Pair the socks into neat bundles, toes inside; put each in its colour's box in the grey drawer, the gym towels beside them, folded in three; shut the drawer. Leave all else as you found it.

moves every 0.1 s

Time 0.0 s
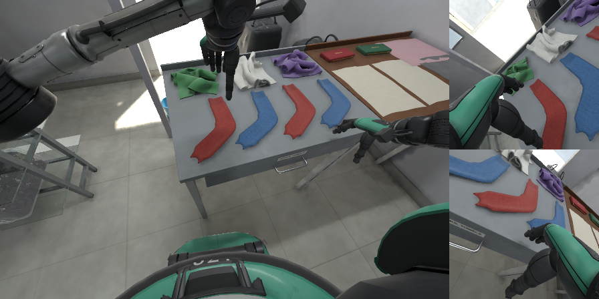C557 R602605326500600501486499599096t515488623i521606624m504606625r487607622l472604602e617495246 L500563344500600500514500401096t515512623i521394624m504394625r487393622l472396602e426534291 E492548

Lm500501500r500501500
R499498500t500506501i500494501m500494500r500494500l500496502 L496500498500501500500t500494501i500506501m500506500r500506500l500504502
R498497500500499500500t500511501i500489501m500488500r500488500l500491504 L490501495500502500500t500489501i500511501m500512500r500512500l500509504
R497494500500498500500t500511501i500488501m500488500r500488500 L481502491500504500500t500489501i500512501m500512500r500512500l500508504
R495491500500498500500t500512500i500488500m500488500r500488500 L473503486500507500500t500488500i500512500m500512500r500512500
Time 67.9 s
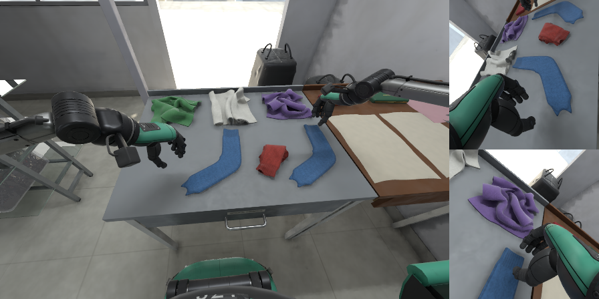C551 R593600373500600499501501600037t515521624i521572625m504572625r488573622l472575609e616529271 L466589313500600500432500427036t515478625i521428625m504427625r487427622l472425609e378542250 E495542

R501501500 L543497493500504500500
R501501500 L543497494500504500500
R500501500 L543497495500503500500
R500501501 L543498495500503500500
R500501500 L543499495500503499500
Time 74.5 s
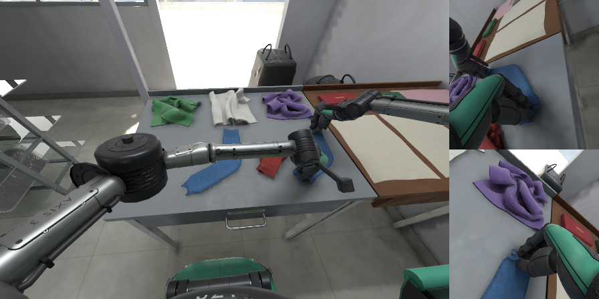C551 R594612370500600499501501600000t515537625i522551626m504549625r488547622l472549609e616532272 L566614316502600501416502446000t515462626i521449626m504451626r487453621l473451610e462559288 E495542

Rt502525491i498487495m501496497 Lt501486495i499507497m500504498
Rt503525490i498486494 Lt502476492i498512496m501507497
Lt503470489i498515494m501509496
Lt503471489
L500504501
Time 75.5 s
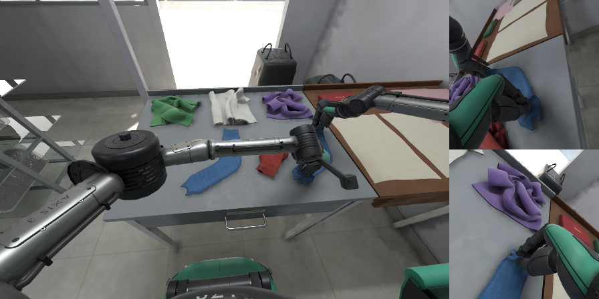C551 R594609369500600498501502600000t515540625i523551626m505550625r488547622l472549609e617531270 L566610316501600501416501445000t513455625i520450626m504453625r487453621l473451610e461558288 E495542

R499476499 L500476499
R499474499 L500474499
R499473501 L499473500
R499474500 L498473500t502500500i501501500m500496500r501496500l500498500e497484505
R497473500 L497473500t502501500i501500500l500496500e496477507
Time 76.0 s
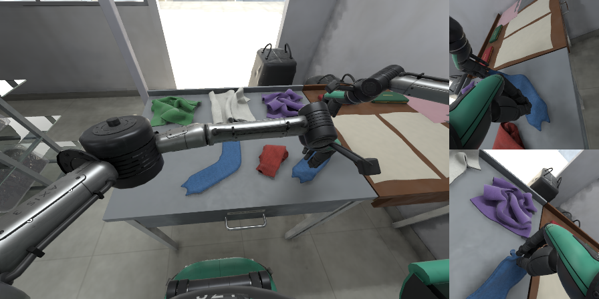C551 R593595369500600498501502600000t515540625i523551626m505550625r488547622l472549609e618529267 L565596316502600501416502445000t514457625i521449626m504452625r487451621l473450609e460552290 E495542

R496474500 L496475499m500497500e495477506
R495478500 L496478499t501500499e495481505
R496482500 L496482499t501497499i500502499e496482504
R497488499 L497488500t501497499e497485503
R498491500 L498492501t501496499i500502499e498489501
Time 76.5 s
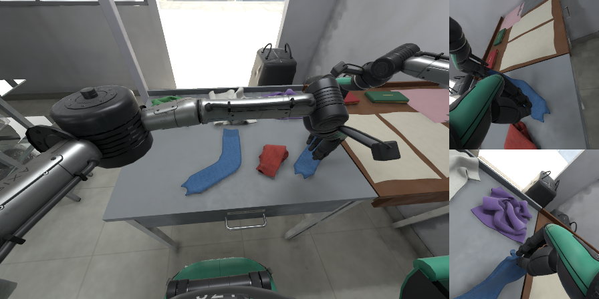C551 R591585369500600498501502600000t515540625i523551626m505550625r488547622l472549609e619526266 L564586316501600501416502445000t514458625i521449626m504450625r488449621l473447610e458541293 E495542

L499497500e499495501
hold
hold
hold
L500499499
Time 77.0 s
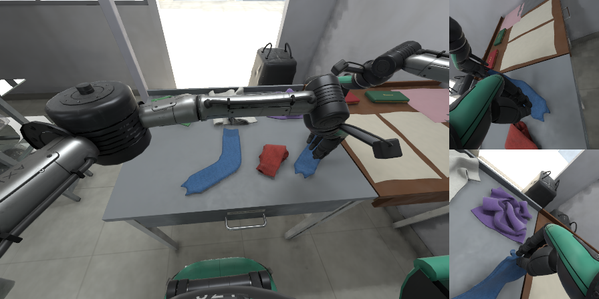C551 R591584369500600498501502600000t515540625i523551626m505550625r488547622l472549609e619526266 L563586316501600501416501445000t514458625i521449626m504450625r488449621l473447610e458540293 E495542

hold
L500499499
hold
Li500501500
hold
Lt501497498
Lt501498498
Lt501498499
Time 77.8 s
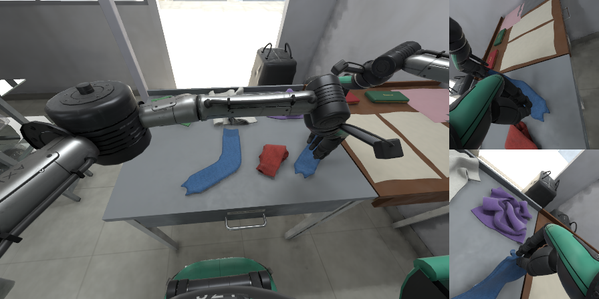C551 R591585369500600498501502600000t515540625i523551626m505550625r488547622l472549609e619526266 L564585316501600501416501445000t514458624i522448626m504450625r488449621l473447610e458539293 E495542

Lt501496499i500502499m500501499
Li499503499
Li499502499
hold
Li500502499
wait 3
L501500501500499500500t501498499i500501500m500499500r499498501l499498500
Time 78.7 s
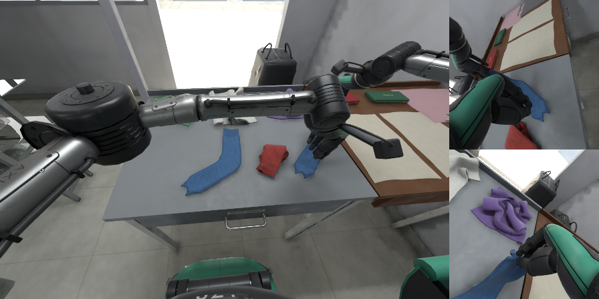C551 R591585369500600498501502600000t515540625i523551626m505550625r488547622l472549609e619526266 L564585316501600501416501445000t514457624i522448626m504450625r488449621l473447610e458539293 E495542

L503502503500497500500t500511501i501489502m500489502r499489502l497488502
L505505506500495500500t500525501i502473502m500479502r499478501l499476501
L506507508500494500500t500530500i500474500m500476500r500476500l501474500
L507508509501493500500i499481498m500484499r501484499l502482498
L507510510501492500500i498491498m500487499r501489499l501491498
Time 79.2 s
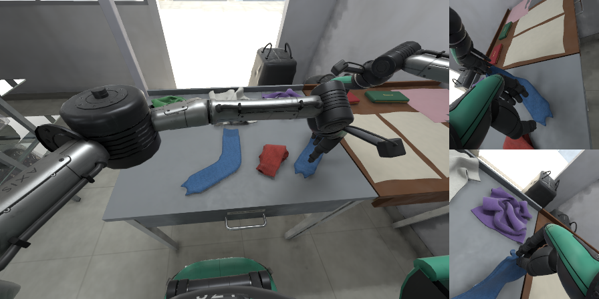C551 R591585369500600498501502600000t515540625i523551626m505550625r488547622l472549609e619526266 L567589320501600501422502437048t514486624i522421626m504425626r488423622l472419610e462540292 E495542

L507512509500491500500i499496499r500494499
L506513507500491500500t501501500
L504513506501491500500t501500500
L503513504501492500500
L502515502500494500500
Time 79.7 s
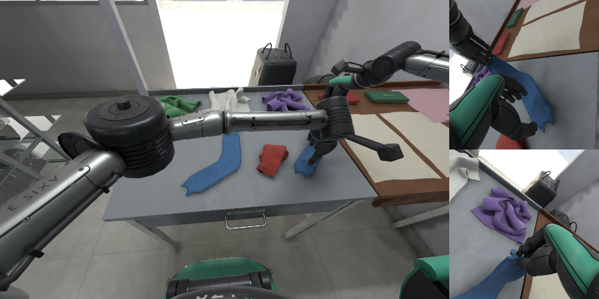C551 R591585369500600498501502600000t515540625i523551626m505550625r488547622l472549609e619526266 L569596323501600501433501426055t515488624i521418626m504419626r487418621l472417609e468543290 E495542

L501517500500497500500
L500518500e501517496
L500519500e500519495
L499519500
L500518500
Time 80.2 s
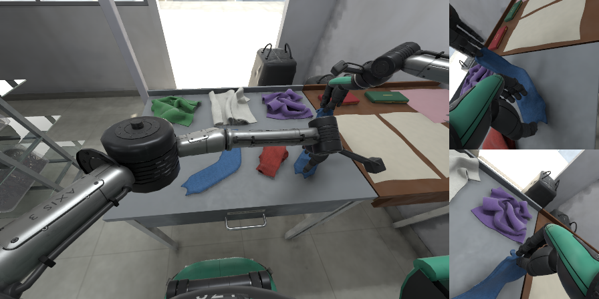C551 R591585369500600498501502600000t515540625i523551626m505550625r488547622l472549609e619526266 L569607323501600501434501424055t515488624i521418626m504419626r487418621l472417609e469550288 E495542

L500516500e500515495
L500514499e500516495
L499510500
L500506500
L500503500
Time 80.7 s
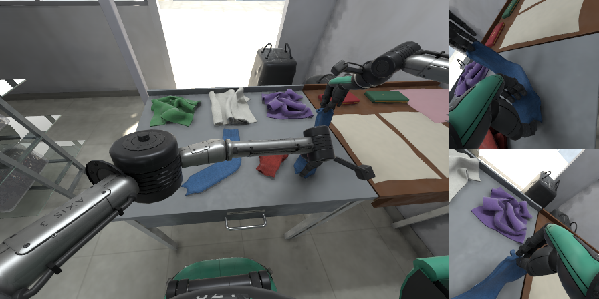C551 R591585369500600498501502600000t515540625i523551626m505550625r488547622l472549609e619526266 L569612323501600501434501425055t515488624i521418626m504419626r487418621l472417609e470556286 E495542

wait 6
L500500501
hold
hold
hold
L500500499
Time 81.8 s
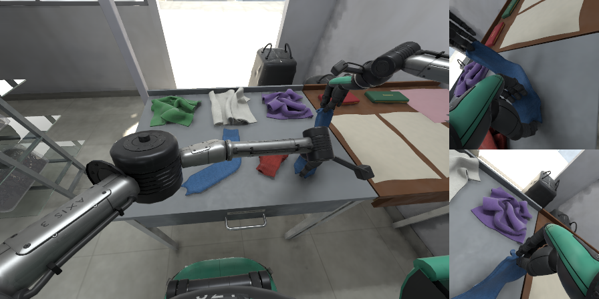C551 R591585369500600498501502600000t515540625i523551626m505550625r488547622l472549609e619526266 L569613324501600501434501425055t515488624i521418626m504419626r487418621l472417609e470556286 E495542

L500502499
L500503500
L499503500
L499503500
L500503500
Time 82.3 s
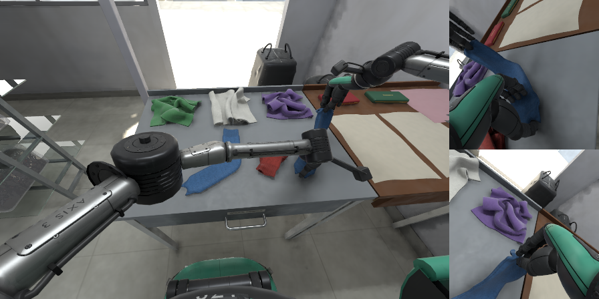C551 R591585369500600498501502600000t515540625i523551626m505550625r488547622l472549609e619526266 L569614324501600501434502425055t515488624i521418626m504419625r487418621l472417609e470557286 E495542

L500504500i500501500
hold
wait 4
Lt500495500i500505500m500505500r500505500l501506500
L500503501
L501503502t500495500r500505500l500506500
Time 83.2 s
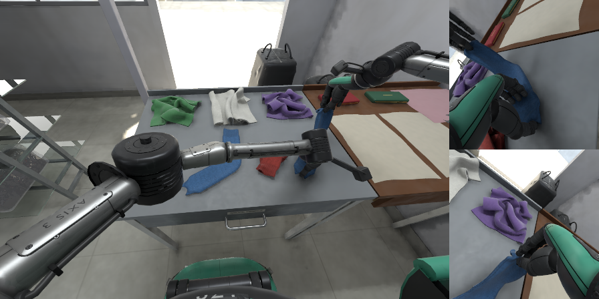C551 R591585369500600498501502600000t515540625i523551626m505550625r488547622l472549609e619526266 L570614324501600502434502425048t515485624i521421626m504422625r487423621l473422609e470557286 E495542

L501503502t500495500i500505500m500505500r500505500l500505500
L501503502t500496500i500505500m500505500r500505500l500505500
L501503502t500496500i500505500r500505500l500505500
L501503501t500496500i500505500m500505500r500505500l500505500
L501504501t500496500i500505500m500504500r500505500l500505500
